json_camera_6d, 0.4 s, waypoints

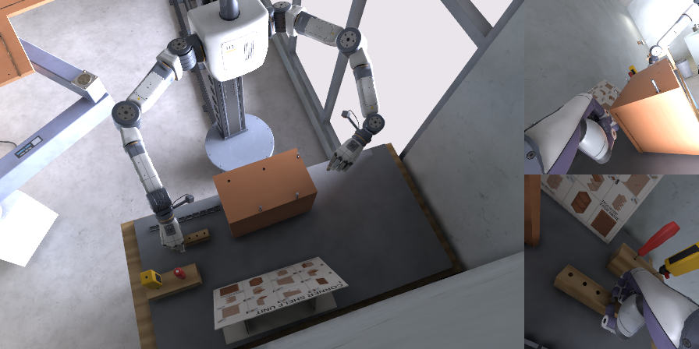R -312 257 1370, 0 43 90, 31 86 -40, 7, tips 17 31 106, 18 63 108, 7 43 74, -10 40 66, -21 39 59. L 254 -24 1329, -43 68 60, 53 -35 77, 0, tips 21 -44 80, 18 -48 125, 6 -44 74, -10 -40 66, -22 -38 59. Base. Camera 1412, 0 -43 -90
{"right": {"position": [-0.312, 0.257, 1.370], "rotation": [0.949, -0.283, 0.139, 0.315, 0.858, -0.405], "gripper": 0.007, "thumb": [0.017, 0.031, 0.106], "index": [0.018, 0.063, 0.108], "middle": [0.007, 0.043, 0.074], "ring": [-0.010, 0.040, 0.066], "little": [-0.021, 0.039, 0.059]}, "left": {"position": [0.254, -0.024, 1.329], "rotation": [-0.730, -0.650, 0.210, 0.530, -0.345, 0.775], "gripper": 0.000, "thumb": [0.021, -0.044, 0.080], "index": [0.018, -0.048, 0.125], "middle": [0.006, -0.044, 0.074], "ring": [-0.010, -0.040, 0.066], "little": [-0.022, -0.038, 0.059]}, "base": [0.000, 0.000, 0.000]}

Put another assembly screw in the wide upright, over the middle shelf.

{"right": {"position": [-0.312, 0.258, 1.372], "rotation": [0.949, -0.282, 0.139, 0.315, 0.859, -0.404], "gripper": 0.002, "thumb": [0.017, 0.035, 0.107], "index": [0.018, 0.059, 0.108], "middle": [0.007, 0.043, 0.074], "ring": [-0.010, 0.040, 0.066], "little": [-0.022, 0.039, 0.059]}, "left": {"position": [0.254, -0.023, 1.329], "rotation": [-0.730, -0.650, 0.209, 0.530, -0.345, 0.775], "gripper": 0.000, "thumb": [0.021, -0.045, 0.080], "index": [0.017, -0.048, 0.124], "middle": [0.006, -0.044, 0.074], "ring": [-0.010, -0.041, 0.067], "little": [-0.022, -0.039, 0.060]}, "base": [0.000, 0.000, 0.000]}
